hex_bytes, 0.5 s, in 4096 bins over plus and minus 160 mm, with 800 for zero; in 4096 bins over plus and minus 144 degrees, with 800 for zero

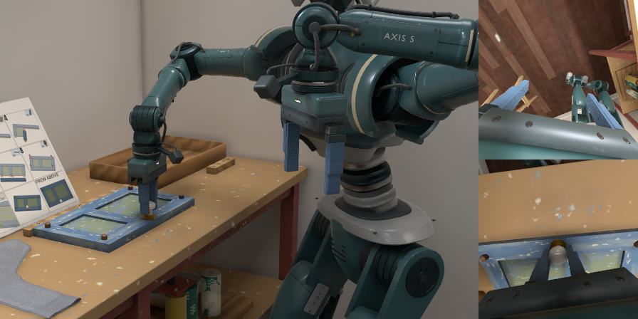R -206 535 1562, 0 100 0, -33 0 -94, 30. L 105 280 968, 0 100 0, -39 0 92, 110. Base. Camera 583, 0 26 97, 100 -1 0

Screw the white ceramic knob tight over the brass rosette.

7FF8058047FE8019C4FF7800800800800800800000800800800
